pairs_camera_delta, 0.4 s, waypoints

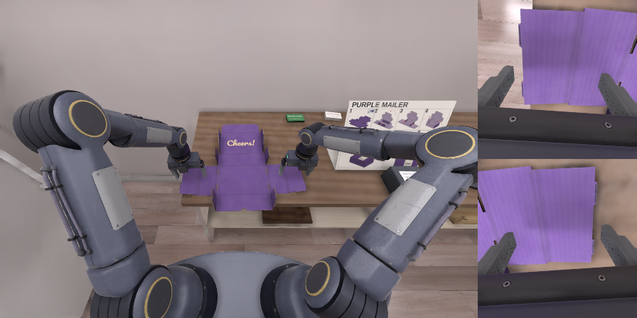R 232 56 794, -6 61 79, 100 1 6, 104. L -200 65 787, 6 61 79, 100 -6 -3, 104. Base. Head 0 52. Camera 1511, 0 -61 -79

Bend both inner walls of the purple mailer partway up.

R: position x=-3 y=+17 z=+25 rotation rx=-0.1 ry=-0.2 rz=+0.2 | L: position x=+1 y=+17 z=+24 rotation rx=+0.2 ry=+0.2 rz=-0.2 | base forward=+0 left=+0 turn_left=+0.0 | head pan=-0.1 tilt=+0.0
